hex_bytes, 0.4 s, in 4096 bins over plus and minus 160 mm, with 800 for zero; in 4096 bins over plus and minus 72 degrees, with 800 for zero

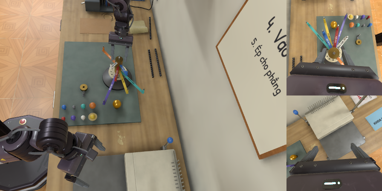R -46 703 141, 45 88 -16, -32 -1 -95, 110. L 11 804 673, -1 87 -50, -100 0 1, 52. Base. Camera 984, 14 85 50, 99 -16 0

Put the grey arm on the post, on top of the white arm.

7FD8017FB800800800000A11A406BF7EC80182286C800800800
